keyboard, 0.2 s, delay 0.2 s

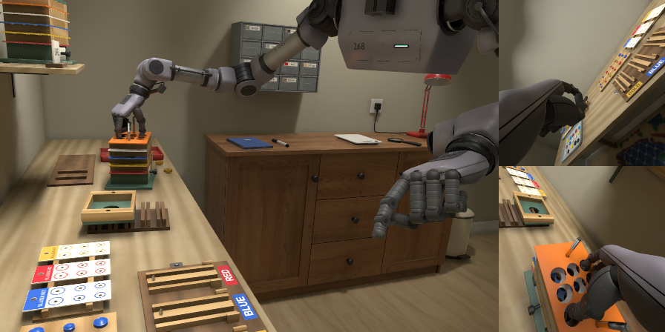R -364 254 1233, 11 99 6, -69 12 -71, 39, tips 15 10 124, 24 86 125, 5 43 73, -11 40 65, -27 38 59. L 231 211 458, -17 85 -49, 88 36 32, 0, tips 32 -78 94, 26 -110 121, 5 -40 64, -11 -38 59, -27 -36 54. Base. Camera 396, 1 26 97, 100 -5 0

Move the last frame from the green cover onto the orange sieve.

R> r28 x2
